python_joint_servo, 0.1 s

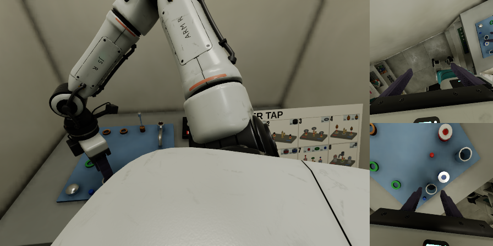R joints -31 138 6 117 -60 47 155, 388 -347 962, 0 0 -100, -83 56 0, 62. L joints 165 31 -119 82 -31 115 -133, 316 198 1378, 0 0 -100, 0 -100 0, 128. Torso joints 407. Base. Head -79 37. Camera 86 -86 1390, 15 -79 -60, -98 -18 0
right.servo_j([-0.540, 2.402, 0.110, 2.035, -1.043, 0.819, 2.702])
right.gripper.move(0.062)
left.servo_j([2.884, 0.543, -2.084, 1.431, -0.540, 2.006, -2.314])
left.gripper.move(0.128)
torso.move(0.407)
base.move(0.000, 0.000, 0.000)
head.move(-1.387, 0.640)

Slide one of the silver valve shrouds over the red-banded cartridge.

right.servo_j([-0.554, 2.401, 0.103, 2.035, -1.053, 0.801, 2.706])
left.servo_j([2.884, 0.542, -2.083, 1.430, -0.540, 2.006, -2.314])
